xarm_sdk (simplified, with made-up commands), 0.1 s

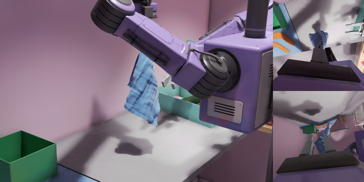R 414 -91 215, -3 88 -48, -100 -3 0, 35. L 406 104 411, 2 0 -100, -33 -95 0, 2. Base. Camera -424 1126 625, 61 -74 -29, -77 -64 2
right.set_servo_cartesian([414.1, -91.2, 215.5, 179.5, 61.3, -88.6])
right.set_gripper_position(312)
left.set_servo_cartesian([406.3, 103.7, 411.5, -179.8, -1.1, -19.0])
left.set_gripper_position(17)
base.move(0.0, 0.0, 0.0)

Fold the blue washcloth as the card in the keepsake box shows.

right.set_servo_cartesian([414.2, -88.1, 213.7, 179.4, 62.1, -88.2])
left.set_servo_cartesian([406.7, 105.9, 411.5, -179.8, -0.8, -30.0])
left.set_gripper_position(0)
